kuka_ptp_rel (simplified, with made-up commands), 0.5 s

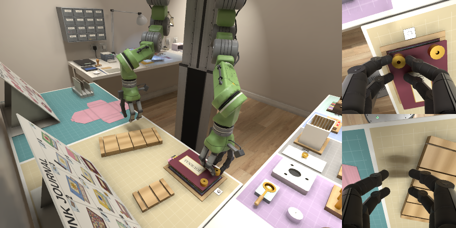R joints -26 -18 74 34 36 -111 -15, 454 -14 73, 0 0 -100, 22 98 0, 34, tips 18 -25 147, 18 25 147, -18 25 146, -18 -25 147. L joints 30 -10 74 18 31 -99 156, 461 419 48, 0 0 -100, 91 -41 0, 21, tips 18 17 147, 18 -19 147, -18 -17 146, -18 16 147. Torso joints 794. Base. Camera 937 581 518, -69 -53 -49, -63 78 5

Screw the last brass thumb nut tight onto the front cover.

R: GRIP(34.3)
L: PTP_REL {A1 1.78, A2 -0.62, A3 -3.37, A4 6.08, A5 1.39, A6 -2.87, A7 -51.99}
L: GRIP(3.8)
L: SET_thumb({thumb_x 0.3, thumb_y -9.0, thumb_z -3.6})
L: SET_index({index_x 0.0, index_y 11.7, index_z -4.7})
L: SET_middle({middle_x 0.0, middle_y 10.4, middle_z -4.5})
L: SET_ring({ring_x 0.0, ring_y -12.3, ring_z -5.1})
